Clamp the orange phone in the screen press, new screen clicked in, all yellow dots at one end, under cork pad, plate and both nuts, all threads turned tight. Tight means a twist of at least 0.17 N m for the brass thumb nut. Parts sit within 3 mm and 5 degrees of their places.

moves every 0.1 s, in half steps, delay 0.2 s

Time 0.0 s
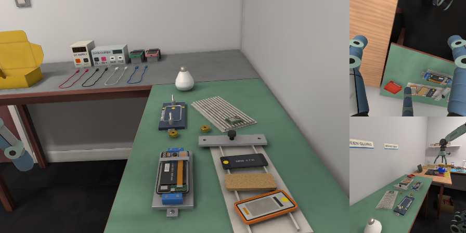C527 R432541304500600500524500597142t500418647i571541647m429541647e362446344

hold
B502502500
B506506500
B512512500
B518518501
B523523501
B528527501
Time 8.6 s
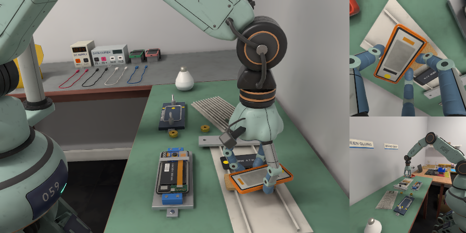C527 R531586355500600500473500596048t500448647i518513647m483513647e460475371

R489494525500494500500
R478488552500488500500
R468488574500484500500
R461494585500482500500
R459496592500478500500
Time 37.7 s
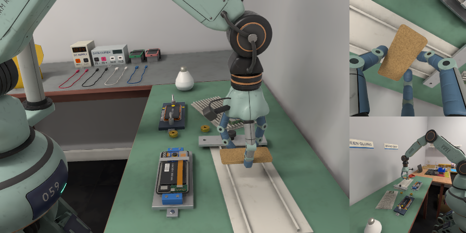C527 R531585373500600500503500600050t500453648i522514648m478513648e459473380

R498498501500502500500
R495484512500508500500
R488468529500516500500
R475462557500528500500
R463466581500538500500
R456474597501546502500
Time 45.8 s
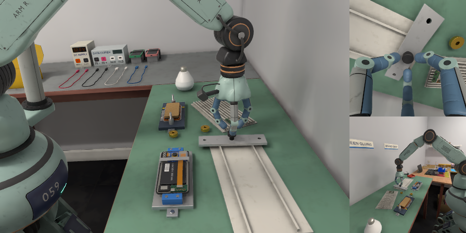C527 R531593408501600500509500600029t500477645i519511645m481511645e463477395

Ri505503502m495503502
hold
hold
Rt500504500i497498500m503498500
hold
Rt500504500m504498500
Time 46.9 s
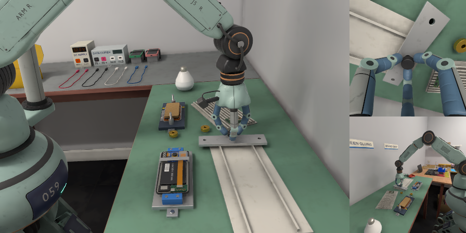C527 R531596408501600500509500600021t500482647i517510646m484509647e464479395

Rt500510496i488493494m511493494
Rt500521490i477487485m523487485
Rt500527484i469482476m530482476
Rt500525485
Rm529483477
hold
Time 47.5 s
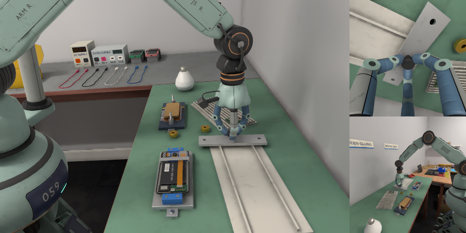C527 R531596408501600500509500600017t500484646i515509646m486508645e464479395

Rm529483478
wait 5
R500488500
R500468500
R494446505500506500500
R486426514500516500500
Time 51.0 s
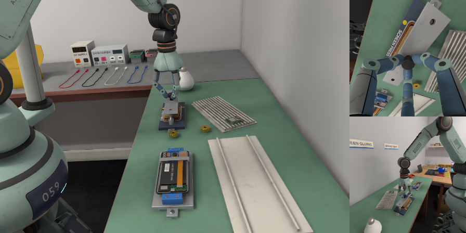C527 R489585460499600500600501498017t500484646i515509646m487508645e442463417

R500522500
R499520498i470482476m527484480
R500522497
R500522497m526485482
Ri469483477m527484480
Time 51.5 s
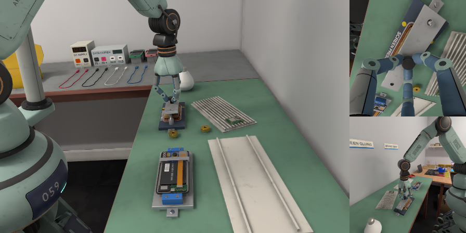C527 R489588460500600500600500497016t500484646i516508646m488508644e443465418

hold
hold
R499510496
R499502496
R499496496500500500500
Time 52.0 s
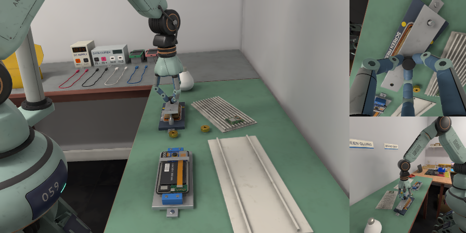C527 R489588460500600500600500497016t500484645i516509646m488508644e443465418

R499490496500502500500
R499486496
R497486497500502500500
hold
hold
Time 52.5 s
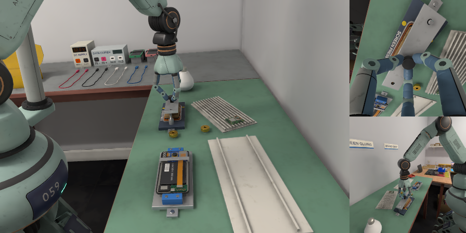C527 R489586460500600499600500496016t500484645i516509646m488508644e442464417

hold
hold
hold
hold
R500498500503502500500t500523486m528483478
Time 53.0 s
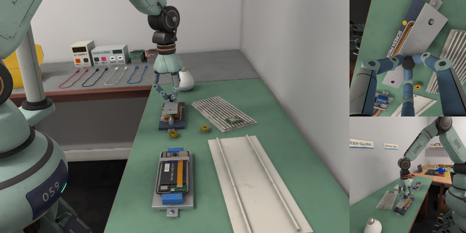C527 R489586460500600499600500496017t500484645i516509646m487508645e442464417

R501496502
R500498500504500499500
R500502500507500499500
R499504498
R500504497506500500500
R502506499
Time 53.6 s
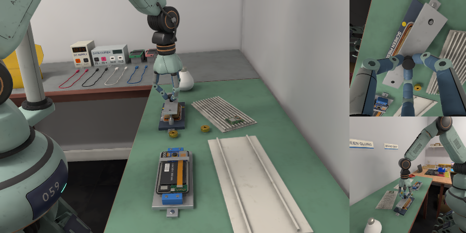C527 R489586460500600504600500495016t500484645i516509646m487508645e442463416

R500506500
hold
hold
hold
R500504500
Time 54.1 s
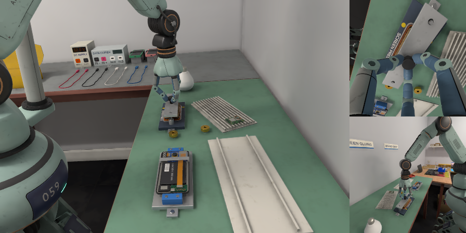C527 R489588460500600506600501495016t500484645i516509646m487508645e443463416

R500508500
R500510500503500500500
R500510500
R500510500
R500508500
hold
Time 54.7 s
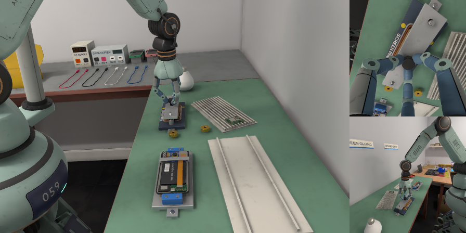C527 R489590460500600507600501495016t500484645i516509646m487508645e444465416

hold
hold
R500500500t500512494i484491490m516490490
Rt500499500i499500500m501500500
Rt500498500i502501500m498501500
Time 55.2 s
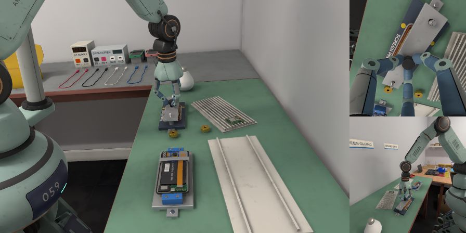C527 R489591460500600507600501495017t500484645i516509646m487508645e444465417

Rt500496500i503502500m497502500
Rt500490500i509505500m491505500
Rt500487500i510506500m487507501
Rt500491500i508505500m490505501
Ri503502500m494503501
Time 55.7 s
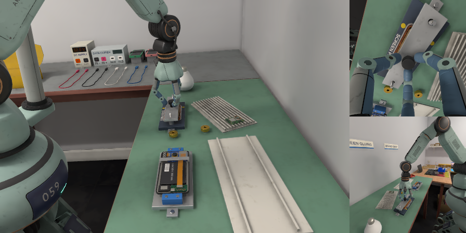C527 R489591460500600507600501495036t500474646i523513647m479513645e444465417

Rt500499501
hold
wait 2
R500488494500494500500
R500470484500482500500
R501466467499460498500
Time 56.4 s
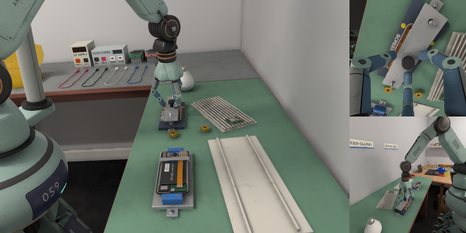C527 R489590459499600507600501497045t500469647i526515646m474516646e444464416

R502474446496432498500
R503488432496414498500
R505496431496406498500
R504502434495406497500
R503504435496404495500
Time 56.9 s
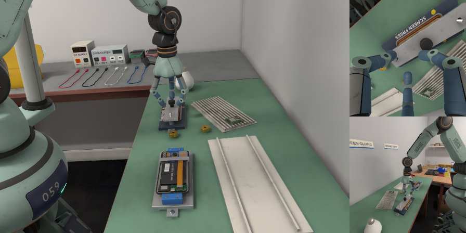C527 R489585445498600504582500557045t500469647i526515646m474516646e441460408

R503508435497408497500
R503512438497412497500
R502518446497424497500
R502524459497440497500
R502522475500462497500
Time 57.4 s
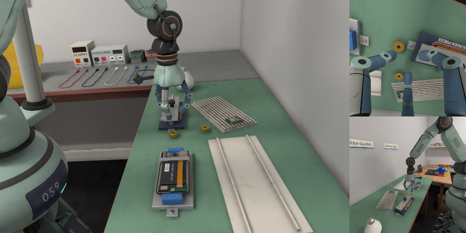C527 R490587428499600500514500599045t500469647i526515646m474516646e441458402

R501512489499484498500
R500502497499496498500
hold
hold
R500518503t500503499i498499499m501499500
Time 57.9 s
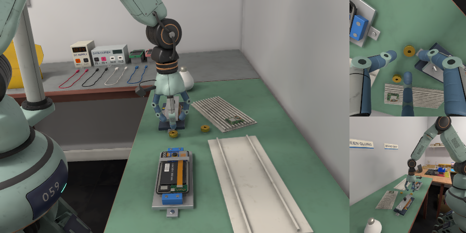C527 R490590424501600500496500600045t500469647i526515646m474516646e442459401

R498536504500500503500t500510497i489494496m510494497
R498544504t500503499i497499499m502499499
R498542504t500509497i489494496m511493496
R500536503t500497502i503502502m497501502
R500526500t500505499i494496498m507496498
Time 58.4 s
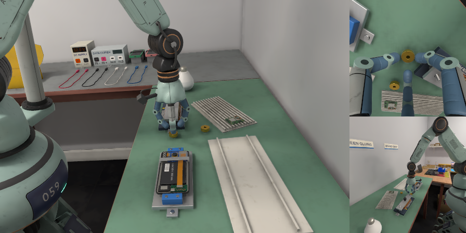C527 R490599425499600500496500600032t500475645i520512644m479512644e447463403

R500514500t500496502i505503503m495503503
Ri504502502m497502502
Rt500496501
hold
Rt500504500i496498500m504498500
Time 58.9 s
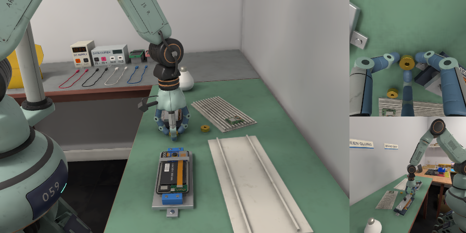C527 R490602426500600500496500600035t500474646i522513646m478513647e450465404

R499498498i496498500
R499498496i496498500m505497500
Rt500504500i496498500m505497500
Rt500504500i496498500m504498500
R500498500t500504500i496497500m501500500
